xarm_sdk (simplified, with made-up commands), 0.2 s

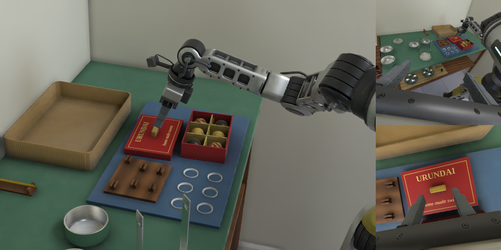R 89 -723 85, 21 -27 -94, -79 -62 0, 56. L 271 91 385, 6 -91 -41, -100 -3 -8, 110. Base. Camera 941 270 878, -59 -61 -53, -74 67 5
right.set_servo_cartesian([89.1, -723.2, 84.7, -179.9, -20.2, -51.9])
right.set_gripper_position(430)
left.set_servo_cartesian([271.3, 91.4, 385.0, -168.7, -65.3, -98.6])
left.set_gripper_position(850)
base.move(0.0, 0.0, 0.0)

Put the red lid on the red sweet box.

right.set_servo_cartesian([93.8, -727.4, 66.7, -179.9, -20.2, -52.0])
base.move(-0.1, 0.1, 0.0)
